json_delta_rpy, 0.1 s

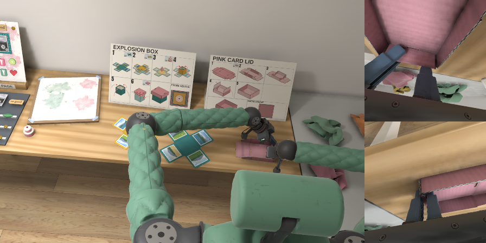R 714 -243 21, 50 -2 -87, 5 100 0, 8. L 770 -242 49, -4 -67 -74, 100 -6 0, 0. Base. Camera -249 225 1314, 66 -2 -75, 4 -100 6

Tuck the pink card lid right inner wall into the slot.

{"right": {"position": {"x": -0.4, "y": 0.1, "z": 0.2}}, "left": {"position": {"x": -0.1, "y": -0.4, "z": -2.2}, "grip": 0.01}}
